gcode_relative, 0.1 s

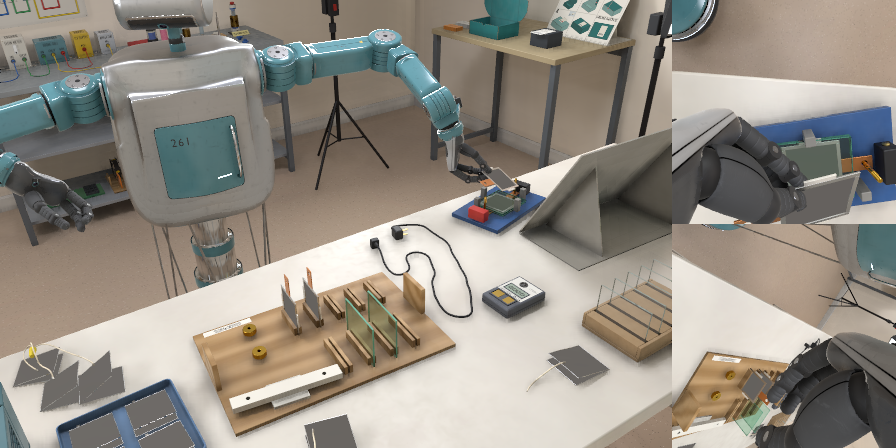R 493 -281 271, 80 42 -43, -59 70 -41, 22, tips 15 29 125, 24 65 125, 6 66 125. L 361 681 112, 47 75 -47, 25 40 88, 0, tips 16 -40 125, 25 -51 126, 7 -54 125. Base. Camera 1555 -124 785, -82 27 -50, 34 94 -6

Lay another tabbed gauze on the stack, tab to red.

T2 G91 G1 X-0.2 Y0.1 Z-2.1 A-0.5 B-0.8 C0.4 S0.0
